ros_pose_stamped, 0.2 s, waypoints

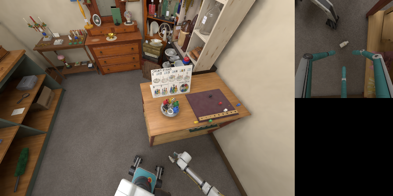R 386 -287 367, 0 0 -100, 100 0 0, 66, tips 0 -40 199, 34 20 200, -34 20 200. Base. Camera 226 17 1699, 51 21 -84, 37 -93 -1
pose: {position: {x: 0.3863, y: -0.2865, z: 0.3668}, orientation: {x: 0.708, y: 0.707, z: 0.001, w: 0.000}}
gripper: {position: 0.0659}
thumb: {thumb_x: 0.0000, thumb_y: -0.0396, thumb_z: 0.1994}
index: {index_x: 0.0337, index_y: 0.0197, index_z: 0.1999}
middle: {middle_x: -0.0341, middle_y: 0.0197, middle_z: 0.1995}
base: {forward: 0.0000, left: 0.0000, turn_left: 0.000}

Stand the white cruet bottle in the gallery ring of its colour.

pose: {position: {x: 0.3825, y: -0.2870, z: 0.3447}, orientation: {x: 0.711, y: 0.704, z: 0.002, w: 0.001}}
gripper: {position: 0.0660}
index: {index_x: 0.0330, index_y: 0.0194, index_z: 0.1999}
middle: {middle_x: -0.0332, middle_y: 0.0187, middle_z: 0.1996}
base: {forward: 0.0000, left: 0.0002, turn_left: 0.000}
